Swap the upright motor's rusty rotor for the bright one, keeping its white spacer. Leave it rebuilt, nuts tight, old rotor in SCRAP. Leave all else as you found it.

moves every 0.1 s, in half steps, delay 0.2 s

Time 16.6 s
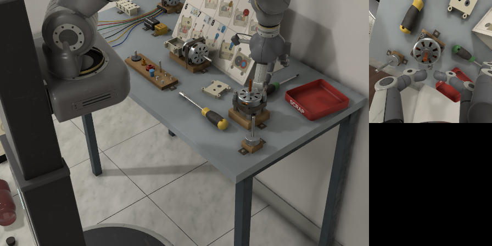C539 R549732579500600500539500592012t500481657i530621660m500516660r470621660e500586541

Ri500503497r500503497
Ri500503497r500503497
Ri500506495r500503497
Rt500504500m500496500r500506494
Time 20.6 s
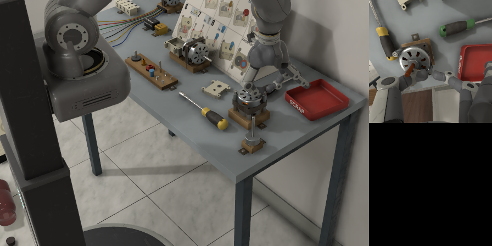C539 R549737579500600500593500537008t500483658i530624657m500515660r470621660e500587549

R500500500500496500500t500505500m500495500
R500500500500492500500t500501500
R500500500500490500500t500499499m500495500
R500502500500488500500t500503498m500496498
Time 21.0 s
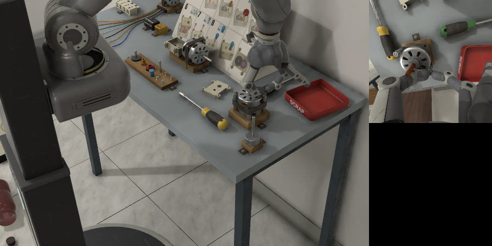C539 R549737578500600500592500539004t500485659i530625657m500512660r470624658e500587549

R500502500500466500500i500498502m500496497r500499501
R499502501500438500500t500505498i500497503m500496497r500498501
R499502501500412500500r500498502
R499502501500394500500i500497502m500495497r500498501
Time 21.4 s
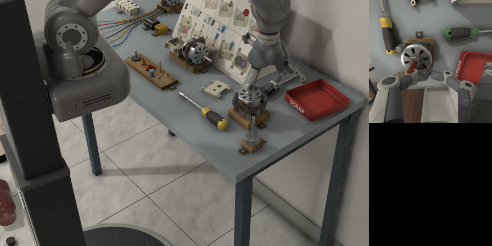C539 R549737579500600500582500558003t500484658i530624658m500511660r470623659e500587547

R499502501500386500500t500505498i500497502m500494497r500495504
R499502501501384501500t500506497i500498502m500493496r500497502
R499502501501386501500i500494504m500492496r500501499
R499502501500388500500
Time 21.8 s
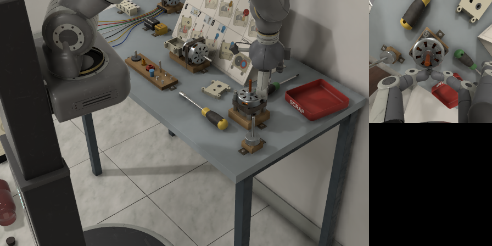C539 R549736579500600500515500599003t500485658i530620661m500511660r470616665e502589540

R497502500500390500500t500507497i500496503m500491495r500504497
R497502500500394500500t500507496i500497502m500490494
R499502501500428500500
R499502501500472500500t500508495i500496503m500488493r500501499
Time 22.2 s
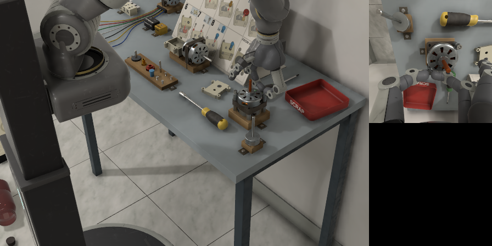C539 R548736579500600500444500583003t500485658i530614665m500511660r470615665e505592532

hold
hold
R499502501500506500500t500506497m500492496r500501499
R499502501500516500500t500501499i500501499m500498499
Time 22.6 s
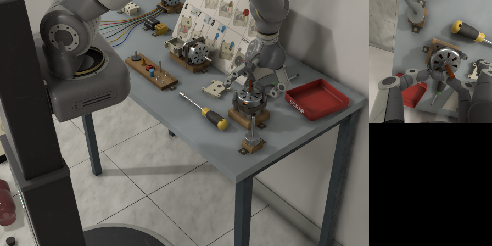C539 R548736578500600500421500561003t500485658i530611667m500511660r470615665e506593529

R499502501499542501500t500499500m500501500e501498507
R500502503499570501500t500497500m500503500
R501502501500592500500r500504497
R500500500500606500500
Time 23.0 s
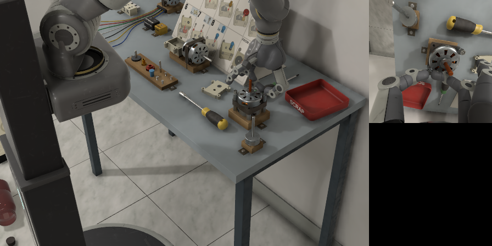C539 R548736579500600500436500577003t500484658i530611667m500511660r470613667e506592530

R500500500500612500500
R503500500500614500500
R503500500500614500500t500501500i500503498r500503498
R501498499500614500500i500508495m500501500r500505495
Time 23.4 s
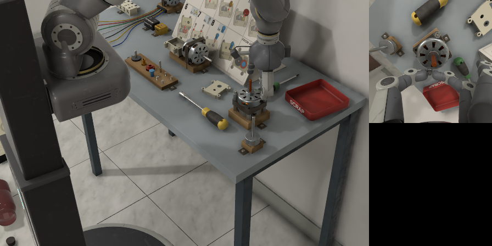C539 R549737579500600500512500599008t500482658i530612667m500514660r470616665e504590537

R501498499500612500500i500509493r500506495
R501500499500604500500
R500500500500566500500i500505496r500504497
R500500500500524500500
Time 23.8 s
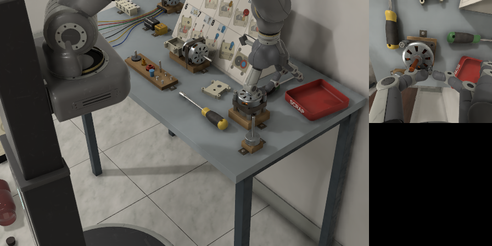C539 R549737579500600500583500556008t500483658i530619662m500514660r470621660e501588546

hold
Rr500501499
Rt500504500i500501499m500497500
R500500500500496500500t500505500m500495500
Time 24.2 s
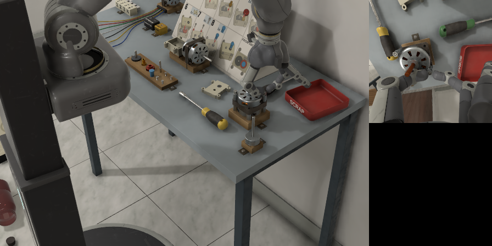C539 R549737578500600500593500538008t500483658i530624658m500515660r470623658e500587549

R500500500500492500500t500500499r500502498
R501500501500492500500t500499499m500495500
R501502501500488500500t500503498i500500499m500495497r500501499
R500502500500466500500i500499500r500499500
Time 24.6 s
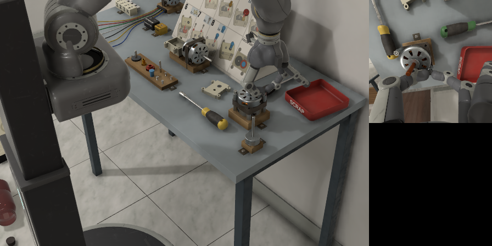C539 R549736578500600500591500541004t500484658i530623659m500512661r470623659e500587548

R497500500500438500500t500505498i500499501
R499500501500410500500i500501499r500499500
R499502501500394500500t500505498i500502498m500495497
R499500501500386500500m500494497r500503498
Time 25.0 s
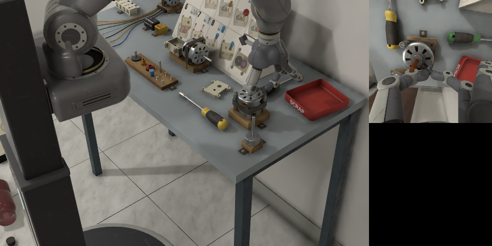C539 R549736579500600500572500570003t500484658i530619662m500511660r470618663e501588546

R499500501500386500500t500506497i500497502m500493496
R499502501500388500500i500495504r500503497e514516455
R499502501500390500500i500494505m500492496
R497502500501390501500t500507496i500495504m500491495r500501499
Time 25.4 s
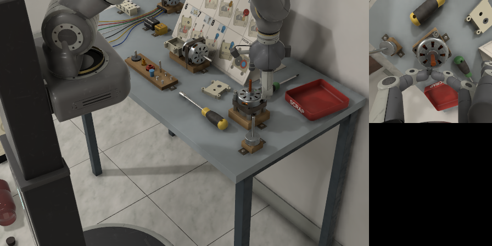C539 R549736579500600500493500600003t500485658i530619662m500511660r470617664e503589538

R497502500501394501500
R499502501500428500500t500508496m500490494r500503497
R499502501500472500500
Rt500509495i500498501m500488493r500502498
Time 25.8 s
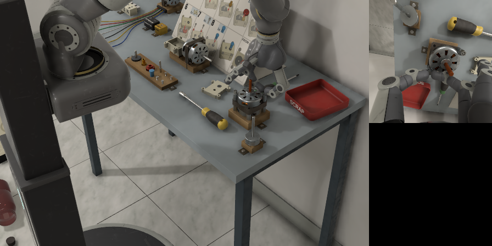C539 R548736578500600500424500565003t500485658i530613666m500511660r470614666e506593529

hold
Rt500508496m500489494
R499502501500506500500t500503498i500501500m500495497r500503498
R499502501500512500500t500499500i500502499m500501500r500502499
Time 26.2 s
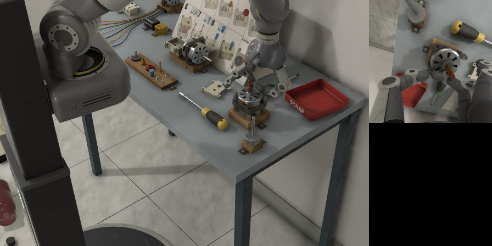C539 R548736578500600500420500560003t500485658i530612667m500511660r470611668e506593528

R499502501500536500500t500498500m500502500
R499502501500566500500t500498500m500503500
R500500500499590501500t500498500i500505497
R501500501500604500500i500505496
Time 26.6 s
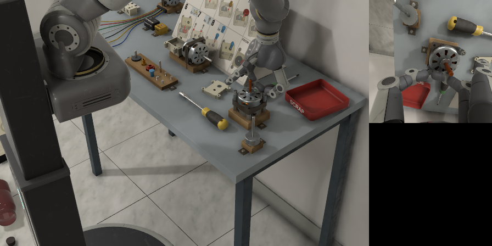C539 R548737579500600500434500575005t500484658i530611668m500512660r470612667e506593529

R501500501500610500500i500505496
R503500500500612500500i500499500
R501498499500614500500i500499501
R501500499500614500500t500501500i500504497r500505496
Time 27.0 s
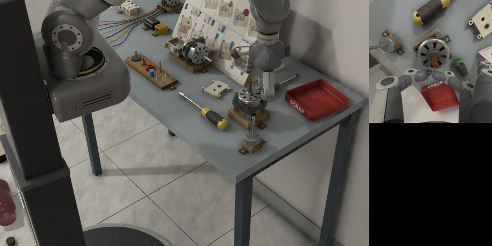C539 R549737579500600500507500600008t500482658i530615665m500514660r470612667e504590537

R501500499500614500500i500508494r500509493
R501500499500610500500i500508493r500509493e490494533
R501498499500576500500i500507494r500508494
R501500499500530500500
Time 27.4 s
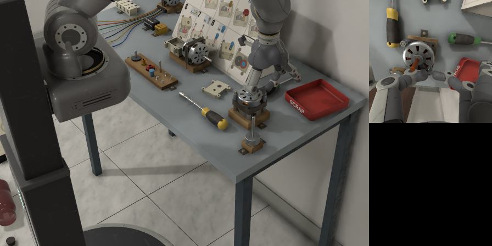C539 R549737579500600500581500559008t500483658i530619662m500514660r470618663e501588546

R500500500r500503497
hold
Rt500502500i500501499m500499500r500502498
R500500500500498500500t500505500m500495500
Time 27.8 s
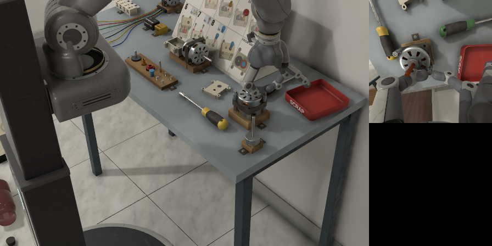C539 R549737579500600500593500538007t500483658i530624658m500514660r470623658e500587548

R500500500500494500500
R500500500500492500500t500499500m500495500
R500502500500490500500t500503498i500499501m500495497r500499501
R500502500500470500500i500496503r500496504
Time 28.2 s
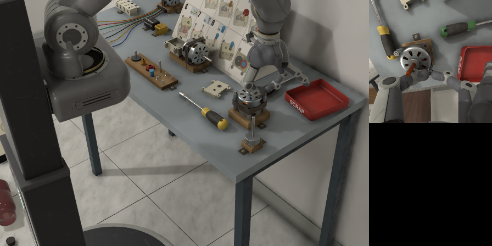C539 R549736579500600500591500541003t500485659i530624657m500512660r470625657e500587548

R500502500500442500500t500505497i500495504
R500500500500416500500t500505498i500495504r500495505
R499500501500396500500i500496503m500495498
R499500501500388500500i500496503m500494497r500498501
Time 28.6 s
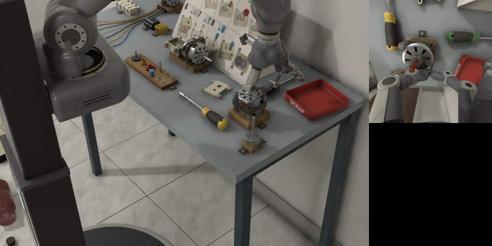C539 R549736579500600500574500567003t500484658i530620660m500511660r470622660e501588546

R499500501500386500500t500506497i500496503m500493496
R499502501500386500500
R499502501500388500500i500497503m500491495r500502498
R499502501501392501500
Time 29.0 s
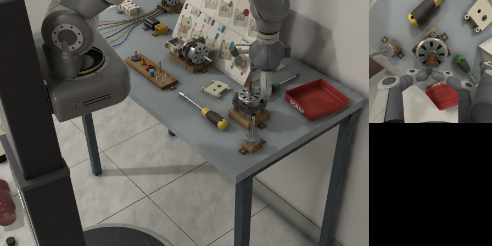C539 R548736579500600500498500600003t500485658i530616663m500511660r470615665e503589538

R499502501501392501500t500507496i500497502m500490495r500504497
R499502501500420500500e510514469
R499502501500464500500t500508495m500489494r500504497
Rt500509495i500498501m500488493r500502499
